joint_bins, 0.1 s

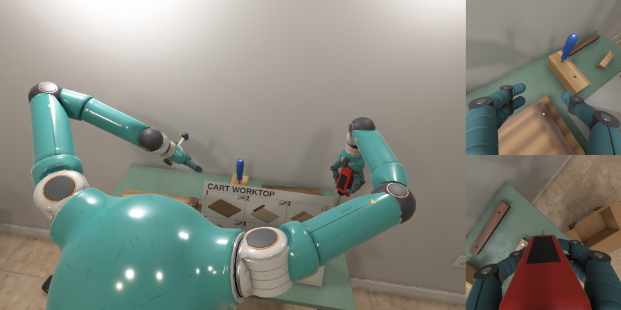R joints 87 74 -67 70 -87 93 -38, 552 -430 219, 2 -3 -100, -59 -81 2, 35, tips 0 -26 144, 12 27 146, -12 27 146. L joints 118 73 -105 136 -126 49 -10, 459 119 227, 58 -28 -77, -44 -90 0, 56, tips 0 37 146, 12 -36 146, -12 -36 146. Torso joints 469. Base. Camera -283 -257 886, 77 23 -60, 31 -95 3

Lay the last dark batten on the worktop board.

128 128 128 128 128 128 128 41 128 128 128 128 128 128 128 128 128 128 128 128 128 128 128 128 114 128 128 128 128 128 128 128 128 128 128 134 115 125
